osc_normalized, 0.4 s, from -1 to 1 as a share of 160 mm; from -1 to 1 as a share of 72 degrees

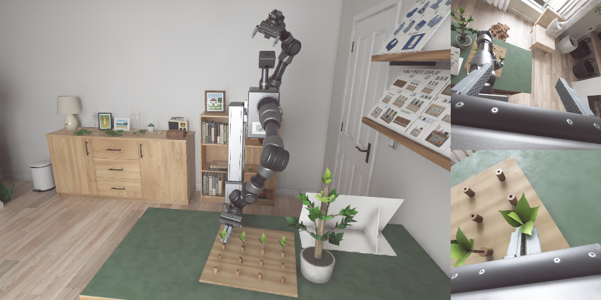R -117 -651 851, -27 -68 -69, -93 37 0, 5. L 29 -176 1753, -32 -74 -59, -93 13 35, 110. Base. Camera -5 -1763 1627, -10 95 -29, 99 10 1

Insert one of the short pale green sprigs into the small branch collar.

[0.000, -0.001, 0.106, 0.000, 0.000, 0.000, 1.00, 0.000, 0.000, 0.000, 0.000, 0.000, 0.000, -1.00, 0.000, 0.000, 0.000]
